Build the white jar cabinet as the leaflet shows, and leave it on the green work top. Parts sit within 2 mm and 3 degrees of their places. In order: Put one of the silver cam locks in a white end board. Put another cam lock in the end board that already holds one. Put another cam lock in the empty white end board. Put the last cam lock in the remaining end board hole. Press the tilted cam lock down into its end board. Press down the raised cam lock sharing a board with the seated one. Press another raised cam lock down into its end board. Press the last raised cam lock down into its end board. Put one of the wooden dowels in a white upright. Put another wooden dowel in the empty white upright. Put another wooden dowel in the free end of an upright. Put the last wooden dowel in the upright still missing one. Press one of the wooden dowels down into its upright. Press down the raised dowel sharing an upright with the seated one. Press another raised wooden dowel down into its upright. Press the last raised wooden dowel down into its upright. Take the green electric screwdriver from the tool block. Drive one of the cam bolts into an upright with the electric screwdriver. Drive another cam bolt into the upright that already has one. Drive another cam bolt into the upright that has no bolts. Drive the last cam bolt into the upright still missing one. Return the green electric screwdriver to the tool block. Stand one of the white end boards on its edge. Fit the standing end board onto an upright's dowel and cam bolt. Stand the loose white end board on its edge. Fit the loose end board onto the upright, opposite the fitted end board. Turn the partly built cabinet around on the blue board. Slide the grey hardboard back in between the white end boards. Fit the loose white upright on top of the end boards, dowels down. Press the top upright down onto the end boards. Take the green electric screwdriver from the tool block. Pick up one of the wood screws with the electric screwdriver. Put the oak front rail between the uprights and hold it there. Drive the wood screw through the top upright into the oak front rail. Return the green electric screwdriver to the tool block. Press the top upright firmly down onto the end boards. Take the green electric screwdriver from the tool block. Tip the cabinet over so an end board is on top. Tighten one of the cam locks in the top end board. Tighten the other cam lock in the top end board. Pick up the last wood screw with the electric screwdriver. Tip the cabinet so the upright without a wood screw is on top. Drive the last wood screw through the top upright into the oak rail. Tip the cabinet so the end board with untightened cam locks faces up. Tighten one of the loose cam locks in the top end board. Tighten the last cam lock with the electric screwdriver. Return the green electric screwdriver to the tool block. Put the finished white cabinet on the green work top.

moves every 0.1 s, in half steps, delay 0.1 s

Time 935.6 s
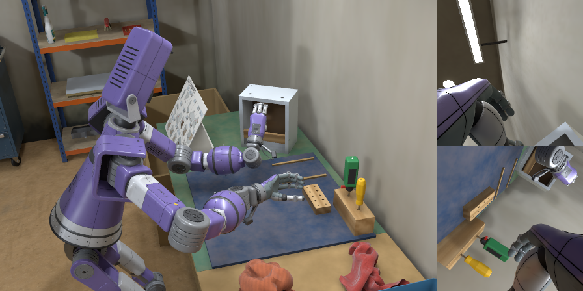C529 R554735588599509489511506599064t515507625i521586625m504586625r488587621e471704507 L536724714525501597499600500042t515482624i521425625m504425625r488424621e447752677

hold
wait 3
L502500501
hold
hold
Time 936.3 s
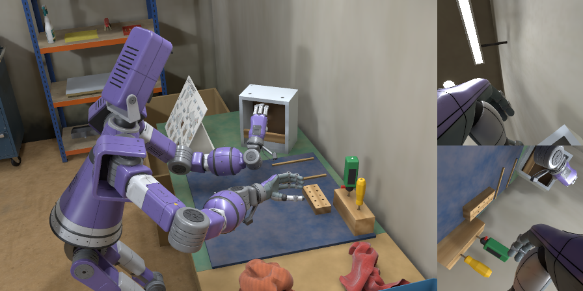C529 R554735588599509489511506599064t515507625i521586625m504586625r488587621e471704507 L536724713525501597499600500042t515482624i521425625m504425625r488424621e448752677

hold
hold
hold
hold
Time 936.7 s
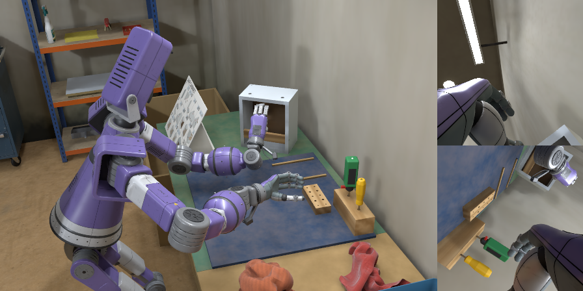C529 R554735588599509489511506599064t515507625i521586625m504586625r488587621e471704507 L536724713525501597499600500042t515482624i521425625m504425625r488424621e448752677

hold
hold
hold
hold
